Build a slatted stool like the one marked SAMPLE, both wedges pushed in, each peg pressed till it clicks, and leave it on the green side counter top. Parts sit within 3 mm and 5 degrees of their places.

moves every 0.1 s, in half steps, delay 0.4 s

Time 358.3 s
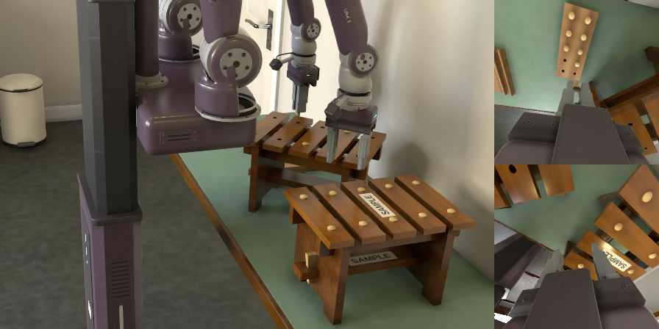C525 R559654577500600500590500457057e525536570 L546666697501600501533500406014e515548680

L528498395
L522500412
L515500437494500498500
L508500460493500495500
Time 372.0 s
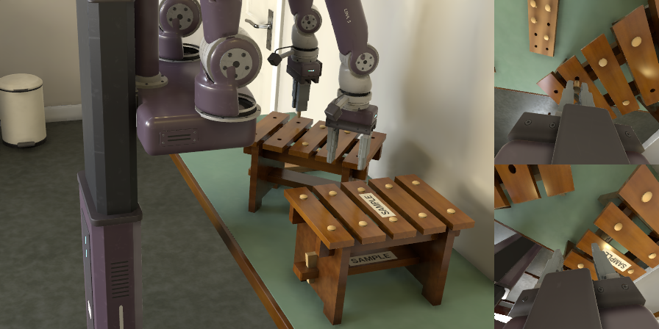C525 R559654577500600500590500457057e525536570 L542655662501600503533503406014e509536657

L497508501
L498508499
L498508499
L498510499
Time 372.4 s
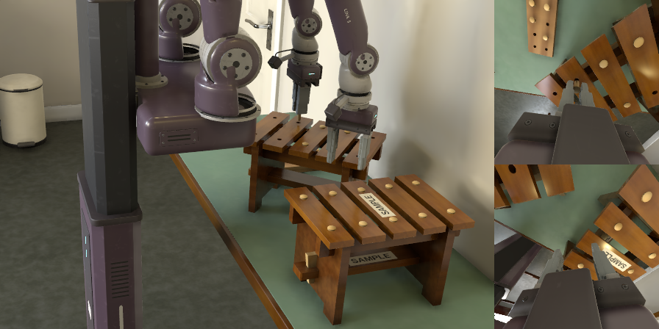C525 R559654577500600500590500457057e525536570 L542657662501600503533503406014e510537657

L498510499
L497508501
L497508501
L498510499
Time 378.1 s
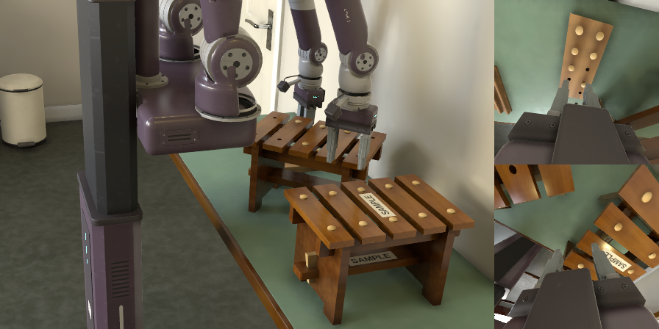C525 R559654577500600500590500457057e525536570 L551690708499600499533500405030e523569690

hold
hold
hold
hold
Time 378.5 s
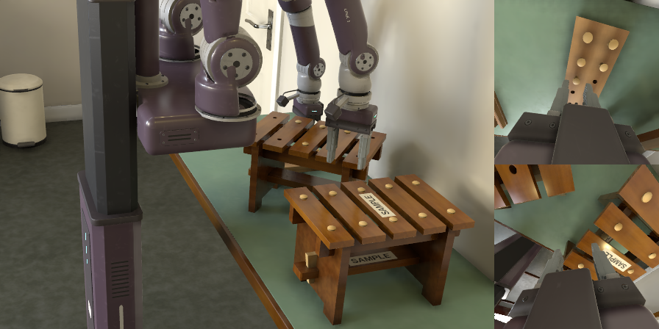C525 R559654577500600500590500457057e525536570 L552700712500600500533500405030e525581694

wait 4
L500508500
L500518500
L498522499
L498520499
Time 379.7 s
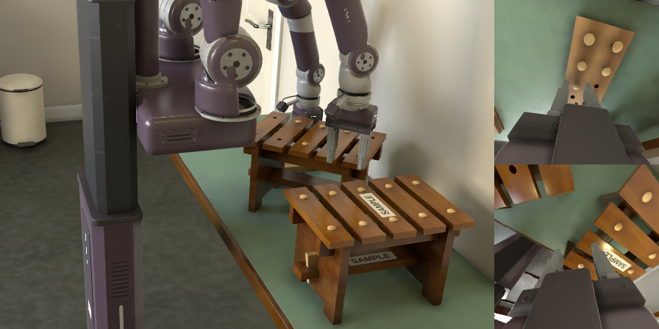C525 R559654577500600500590500457057e525536570 L552704712501600500533500406030e525584694

L498498499501500498470
L498498499
hold
hold
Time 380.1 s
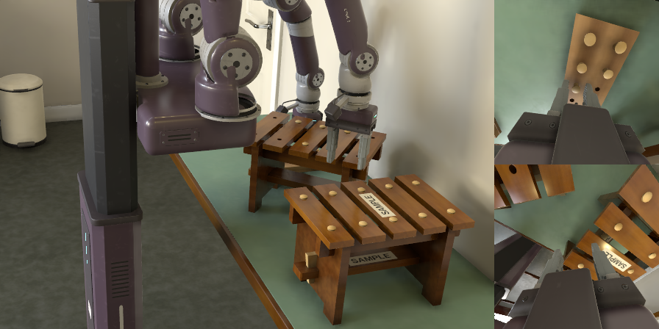C525 R559654577500600500590500457057e525536570 L553707712501600500533500406030e526587694

hold
L498490499
L498482499
L498474499
L499470497
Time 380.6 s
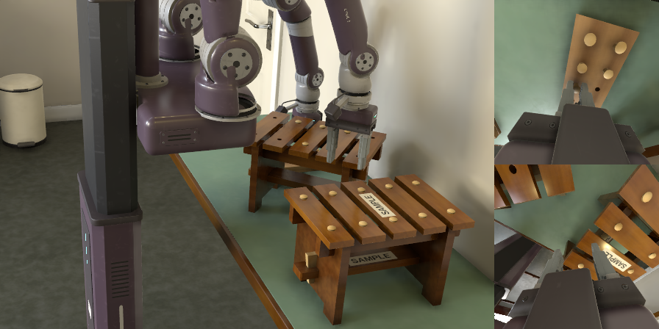C525 R559654577500600500590500457057e525536570 L553707712501600500533500406014e526587694

L498468499
L498470499
L498480499
hold
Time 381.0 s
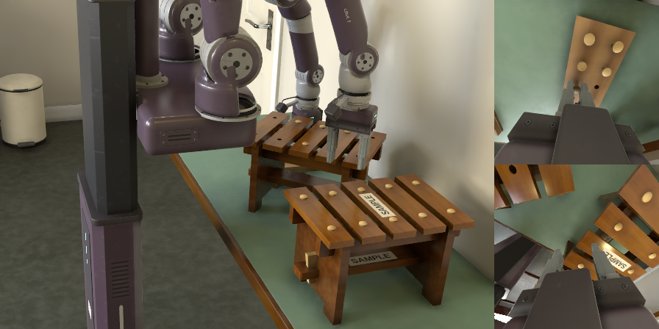C525 R559654577500600500590500457057e525536570 L552704712501600500533500406014e525584694

hold
hold
L500482489499500502500
L499462478
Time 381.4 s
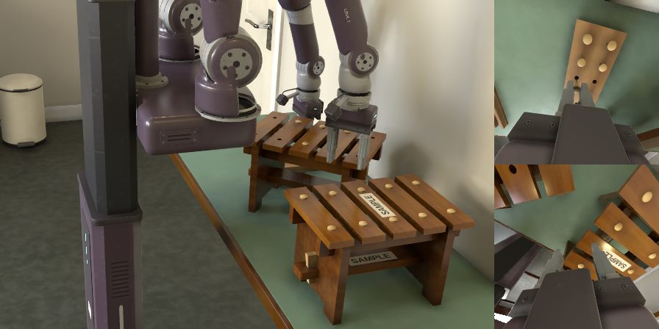C525 R559654577500600500590500457057e525536570 L552698712502600500533500406014e524579694

L501438464
L500420453499500502500
L501404445
L503398441
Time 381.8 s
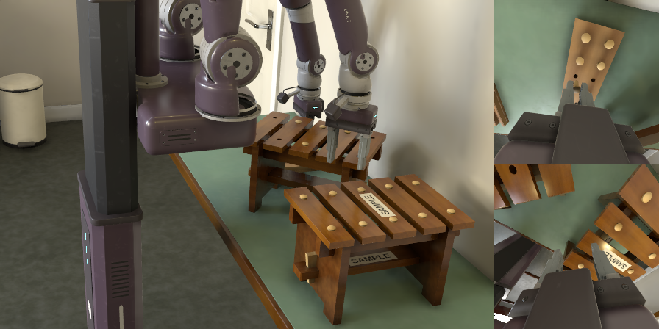C525 R559654577500600500590500457057e525536570 L553695711501600500533500405014e525578693

L501396439
L503396435499500502500
L504404427
L504418414
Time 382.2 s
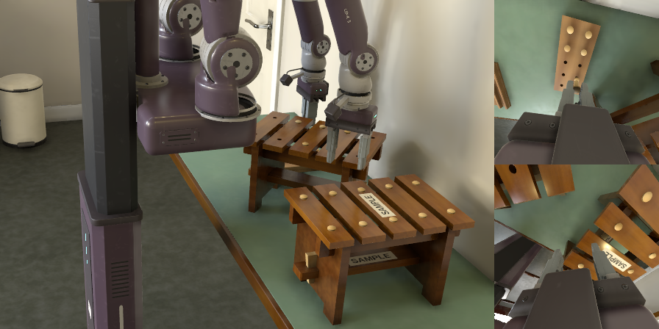C525 R559654577500600500590500457057e525536570 L553678701501600501533500406014e523563685

L505438400
L507458389
L508478381
L507494379
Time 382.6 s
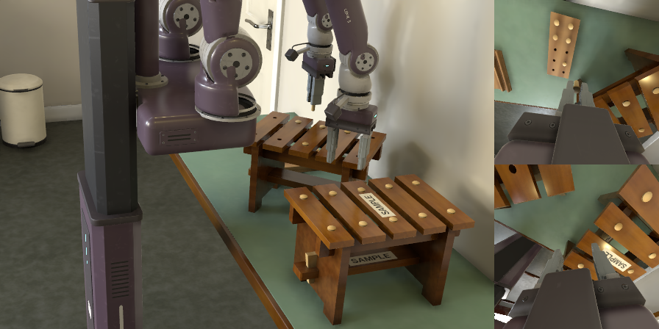C525 R559654577500600500590500457057e525536570 L554657686500600501533501406014e516545673

L507502379498498499500
L507506379
L506510381
L505514384
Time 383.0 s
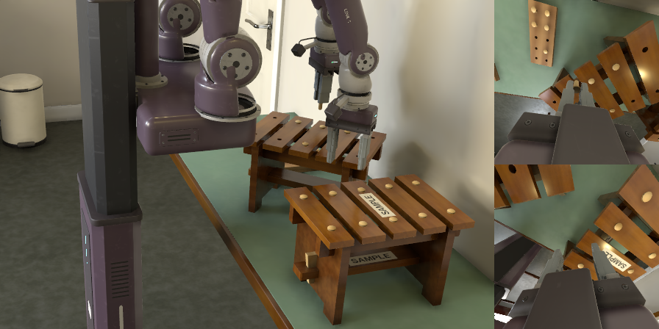C525 R559654577500600500590500457057e525536570 L556650662500600501533501406014e513538659

L505514401
L503514418
L503510439496500499500
L502506460495500496500
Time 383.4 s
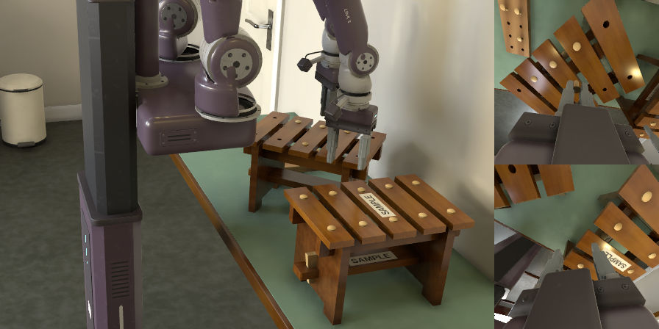C525 R559654577500600500590500457057e525536570 L557651636500600501534501406014e514539645

L499502480
L498500495
hold
hold
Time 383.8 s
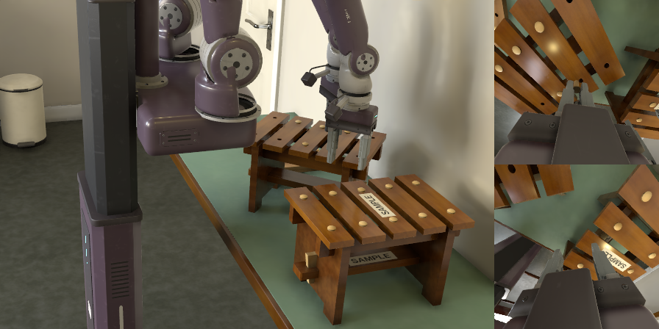C525 R559655577500600500590500457057e525536570 L558654620500600500533500406014e516543635

hold
hold
hold
L497498503
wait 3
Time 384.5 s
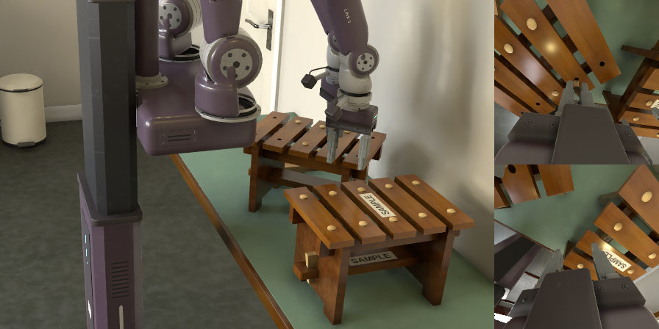C525 R559655577500600500590500457057e525536570 L558654619501600499533499406014e516543634

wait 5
L496500499
L496504499
L496508499
L496510499
L496510499
L496508499500502500500
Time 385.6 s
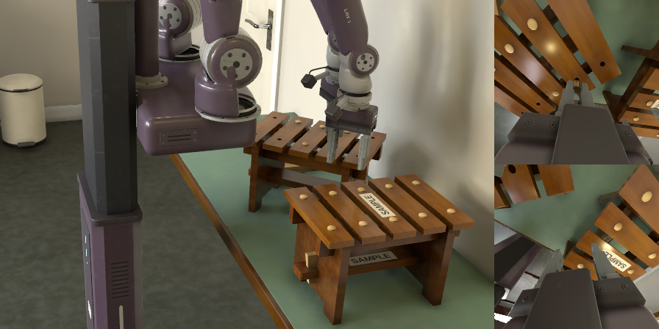C525 R559654577500600500590500457057e525536570 L558654619501600499533499406014e516543634

L496508500
L496510500
L497510501
L498508499
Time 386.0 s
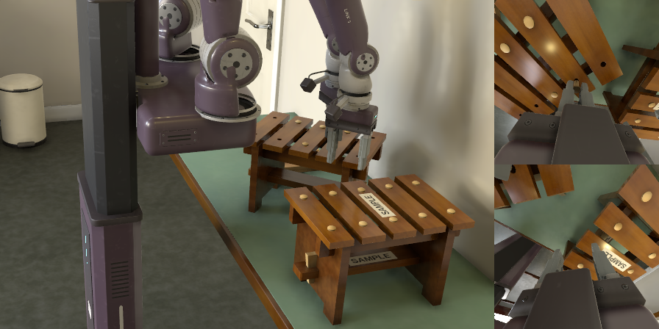C525 R559655577500600500590500457057e525536570 L558657618501600499533499406014e517545633

L498508499
L497508501
L497508501
L497512501
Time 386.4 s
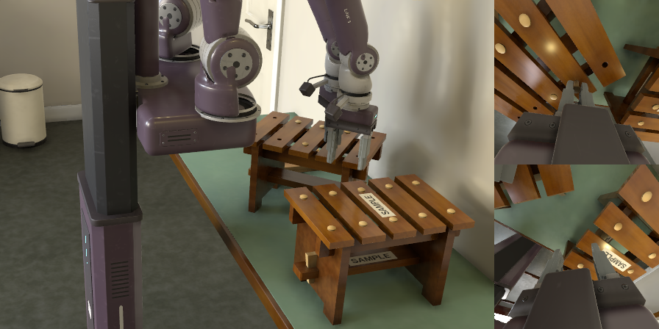C525 R559654577500600500590500457057e525536570 L558659618501600499533499405014e518546633

L497512501
hold
hold
hold
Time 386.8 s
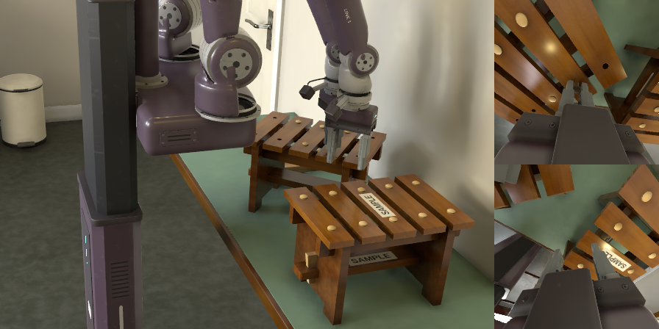C525 R559654577500600500590500457057e525536570 L558661618501600499533499406014e519547633

L497498501
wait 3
L497498501500500500510
L497498501500500500508
hold
hold
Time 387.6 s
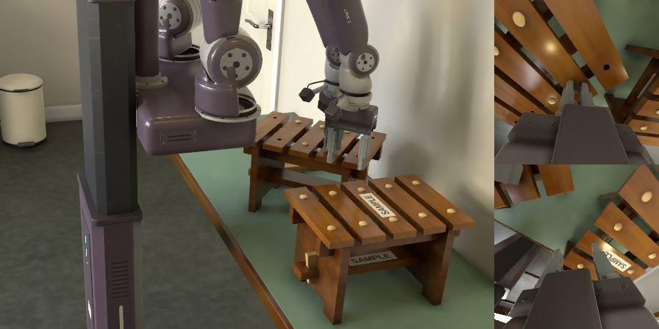C525 R559655577500600500590500457057e525536570 L558662618501600499533499405014e519548632

L497496501
L497490501
L497486501
L496484500
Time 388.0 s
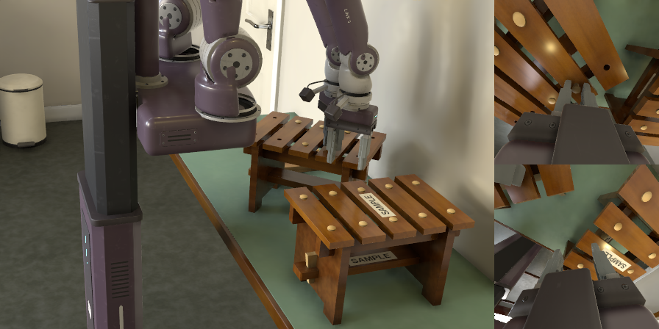C525 R559654577500600500590500457057e525536570 L558662618501600499533499405022e519548633

L496486500
hold
hold
L499498502502500501478
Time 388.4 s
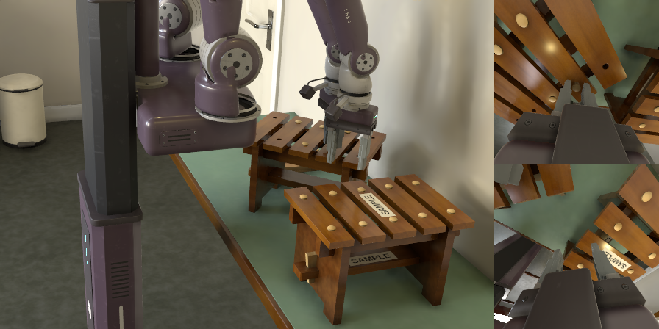C525 R559655577500600500590500457057e525536570 L558660618501600499533499405022e519547633

hold
L498498499
hold
hold
